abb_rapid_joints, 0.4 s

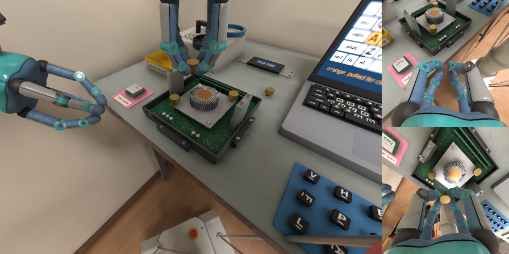R joints 125 35 -123 122 111 -40 -117, 336 -105 969, 0 0 -100, -91 -41 0, 13, tips 0 -13 123, 13 0 123, 0 13 123, -14 0 123. L joints 38 41 -48 103 -79 63 -106, 367 58 906, -23 -79 -58, -80 -19 58, 14, tips 0 14 123, 13 0 123, 0 -14 123, -14 0 123. Torso joints 477. Base. Head -21 50. Camera 148 -28 1065, 60 -23 -77, -36 -93 0
T_ROB_R: MoveAbsJ [125.0,35.5,-123.0,121.9,111.4,-40.3,-116.8], vmax, fine, tool0;
T_ROB_R: g_MoveTo 13.2;
T_ROB_R: Set_thumb [0.0,-13.3,123.1];
T_ROB_R: Set_index [12.8,0.0,122.8];
T_ROB_R: Set_middle [0.0,13.3,123.3];
T_ROB_R: Set_ring [-13.9,0.0,122.9];
T_ROB_L: MoveAbsJ [38.3,41.4,-47.7,103.3,-79.0,62.6,-105.8], vmax, fine, tool0;
T_ROB_L: g_MoveTo 14.0;
T_ROB_L: Set_thumb [0.0,13.5,123.3];
T_ROB_L: Set_index [13.4,0.0,123.1];
T_ROB_L: Set_middle [0.0,-13.9,123.0];
T_ROB_L: Set_ring [-13.6,0.0,122.9];
Set_torso [476.6];
Set_base [0.0,0.0,0.0];
Set_head [-21.3,50.0];

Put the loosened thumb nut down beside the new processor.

T_ROB_R: MoveAbsJ [118.5,29.0,-122.4,98.8,122.8,-46.2,-112.5], vmax, fine, tool0;
T_ROB_R: g_MoveTo 0.0;
T_ROB_R: Set_thumb [0.0,-2.7,117.3];
T_ROB_R: Set_index [-0.9,0.0,115.1];
T_ROB_R: Set_middle [0.0,-2.6,114.5];
T_ROB_R: Set_ring [0.9,0.0,115.0];
T_ROB_L: MoveAbsJ [38.3,41.4,-47.7,103.2,-79.0,62.5,-105.9], vmax, fine, tool0;
T_ROB_L: g_MoveTo 14.1;
T_ROB_L: Set_thumb [0.0,13.5,123.1];
T_ROB_L: Set_index [13.8,0.0,122.9];
T_ROB_L: Set_middle [0.0,-14.0,123.0];
T_ROB_L: Set_ring [-13.7,0.0,122.8];
